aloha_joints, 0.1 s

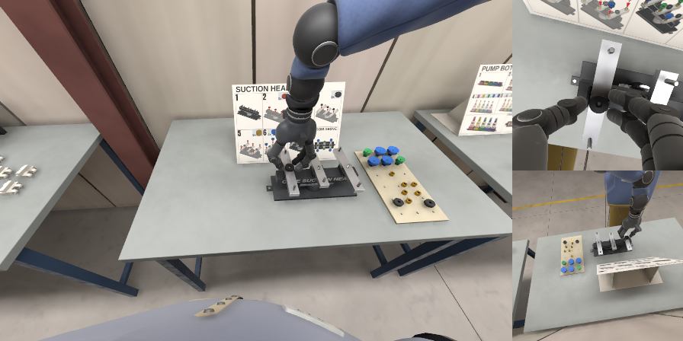R joints 127 22 -117 129 -60 19 -97, 557 -33 130, 0 0 -100, 36 -93 0, 30, tips 0 -27 176, 15 25 178, -15 25 178. Torso joints 613. Base. Camera 133 8 576, 65 10 -76, 16 -99 0
[2.221, 0.388, -2.050, 2.256, -1.043, 0.329, -1.698, 0.20, 0.000, -0.027, 0.176, 0.015, 0.025, 0.178, -0.015, 0.025, 0.178, 0.613, 0.000, 0.000, 0.000]

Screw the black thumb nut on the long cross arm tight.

[2.236, 0.382, -2.073, 2.257, -1.016, 0.335, -2.127, 0.20, 0.000, -0.027, 0.176, 0.015, 0.024, 0.178, -0.015, 0.024, 0.178, 0.614, 0.000, 0.000, 0.000]
